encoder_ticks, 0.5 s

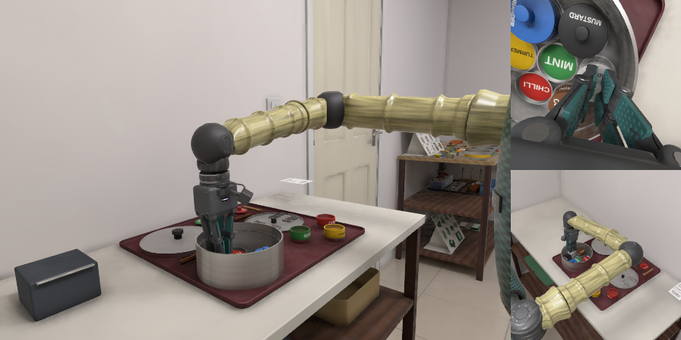R joints 96 20 81 99 95 83 -85, 703 89 69, -1 0 -100, 29 96 -1, 9. Torso joints 587. Base. Camera 325 672 361, 43 -89 -17, -90 -43 -4
3139,2279,2972,3173,3125,2991,1077,9,587,0,0,2048

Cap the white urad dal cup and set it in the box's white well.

3135,2279,2968,3173,3119,2985,1078,19,587,0,0,2048
